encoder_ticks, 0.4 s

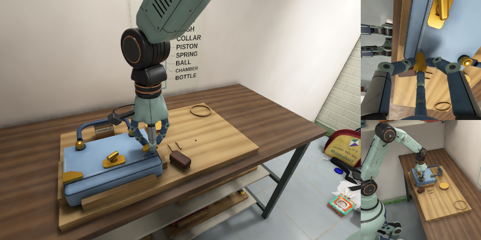R joints -22 16 112 -5 42 40, 389 161 123, 0 0 -100, 97 -25 0, 24, tips 0 -21 147, 17 10 147, -17 10 146. Torso joints 201. Base. Camera 12 278 462, 73 -40 -56, -45 -89 4
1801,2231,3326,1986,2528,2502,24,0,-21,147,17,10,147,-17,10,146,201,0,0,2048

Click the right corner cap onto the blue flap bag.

1804,2233,3331,1987,2520,2498,9,0,-13,143,5,3,140,-6,5,141,201,0,0,2048
